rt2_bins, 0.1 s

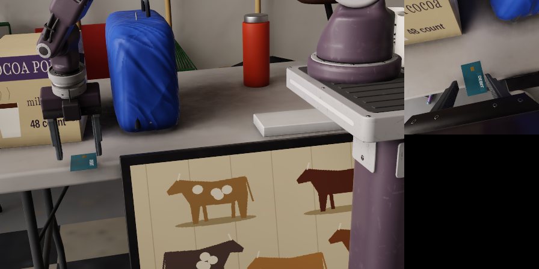R 483 413 30, 25 0 -97, 0 -100 0, 68. Camera -584 351 438, 92 -17 -35, -20 -98 -4

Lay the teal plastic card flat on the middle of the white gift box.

0 126 127 128 128 128 128 98
